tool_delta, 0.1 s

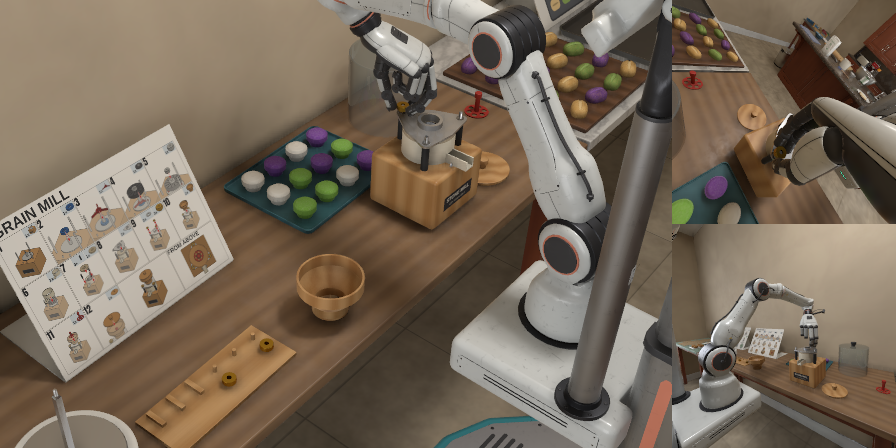R 148 1057 1698, -1 100 0, 99 1 -15, 19, tips 20 46 177, 35 87 179, 8 85 178, -13 56 86, -30 57 77. Base. Camera 1275, 1 63 78, 100 -1 0

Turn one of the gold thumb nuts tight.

R500500500500500500504t501498500i500502500m500502500r500500500l501500500 B500500500
